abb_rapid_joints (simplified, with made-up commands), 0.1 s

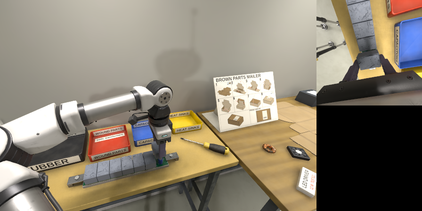R joints -50 110 76 120 65 92 11, 617 -99 938, 0 0 -100, 99 10 0, 57. Torso joints 523. Base. Camera 258 -19 1338, 84 -18 -51, -21 -98 0
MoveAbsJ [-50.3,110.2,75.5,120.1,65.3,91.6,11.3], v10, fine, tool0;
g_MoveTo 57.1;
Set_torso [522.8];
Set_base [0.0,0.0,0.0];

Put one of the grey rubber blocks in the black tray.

MoveAbsJ [-54.0,111.7,74.3,118.8,63.5,92.3,6.0], v200, fine, tool0;
g_MoveTo 46.0;
